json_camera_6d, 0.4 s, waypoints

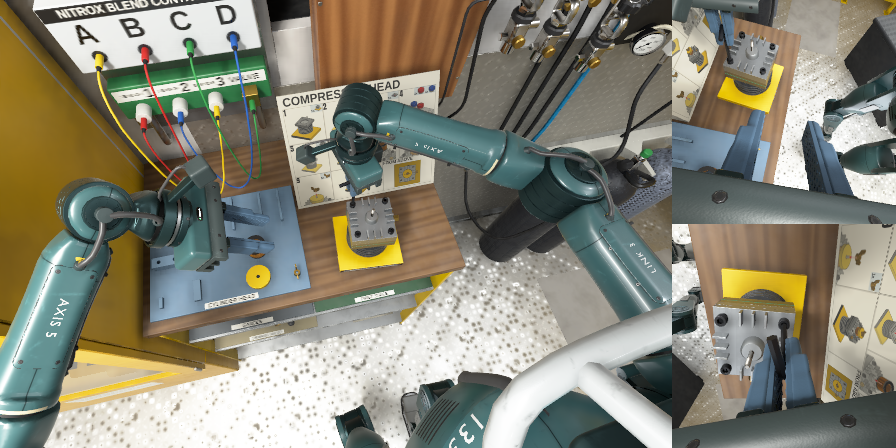R 34 -71 695, 2 42 91, -42 -82 39, 5. L -109 14 521, 69 14 71, 24 88 -40, 34. Base. Camera 807, 0 -42 -91
{"right": {"position": [0.034, -0.071, 0.695], "rotation": [-0.906, 0.389, -0.166, -0.423, -0.818, 0.389], "gripper": 0.005}, "left": {"position": [-0.109, 0.014, 0.521], "rotation": [0.688, -0.446, -0.572, 0.237, 0.883, -0.404], "gripper": 0.034}, "base": [0.000, 0.000, 0.000]}

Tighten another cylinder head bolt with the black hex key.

{"right": {"position": [0.035, -0.070, 0.695], "rotation": [-0.261, 0.878, -0.402, -0.965, -0.234, 0.117], "gripper": 0.000}, "left": {"position": [-0.109, 0.014, 0.522], "rotation": [0.689, -0.446, -0.572, 0.237, 0.884, -0.404], "gripper": 0.034}, "base": [0.000, 0.000, 0.000]}
